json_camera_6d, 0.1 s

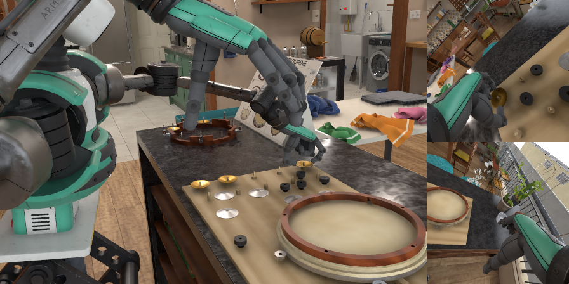R 31 -30 471, 11 95 29, 99 -7 -13, 96, tips 15 -12 123, 21 106 124, 4 106 125, -13 107 122, -28 104 102. L 249 66 1150, 6 95 29, -98 12 -18, 26, tips 16 -19 107, 17 -75 108, 6 -44 68, -10 -41 61, -21 -40 55. Base. Camera 444, -6 -95 -30
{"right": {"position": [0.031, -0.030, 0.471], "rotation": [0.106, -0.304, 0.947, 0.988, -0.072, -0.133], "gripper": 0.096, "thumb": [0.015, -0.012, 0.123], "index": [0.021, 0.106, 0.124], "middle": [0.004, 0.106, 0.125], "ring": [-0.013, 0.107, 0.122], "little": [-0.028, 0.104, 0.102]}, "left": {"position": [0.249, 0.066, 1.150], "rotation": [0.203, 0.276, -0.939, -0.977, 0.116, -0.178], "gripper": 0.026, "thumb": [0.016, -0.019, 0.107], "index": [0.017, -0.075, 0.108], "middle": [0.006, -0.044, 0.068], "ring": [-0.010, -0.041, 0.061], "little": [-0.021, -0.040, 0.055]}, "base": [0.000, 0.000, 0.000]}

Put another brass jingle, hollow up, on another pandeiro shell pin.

{"right": {"position": [0.031, -0.030, 0.471], "rotation": [0.106, -0.304, 0.947, 0.988, -0.072, -0.133], "gripper": 0.096, "thumb": [0.015, -0.012, 0.123], "index": [0.021, 0.106, 0.124], "middle": [0.004, 0.106, 0.125], "ring": [-0.013, 0.107, 0.122], "little": [-0.028, 0.104, 0.102]}, "left": {"position": [0.249, 0.058, 1.147], "rotation": [0.203, 0.275, -0.940, -0.977, 0.117, -0.177], "gripper": 0.011, "thumb": [0.016, -0.022, 0.106], "index": [0.017, -0.071, 0.107], "middle": [0.006, -0.044, 0.068], "ring": [-0.010, -0.041, 0.061], "little": [-0.021, -0.039, 0.056]}, "base": [0.000, 0.000, 0.000]}
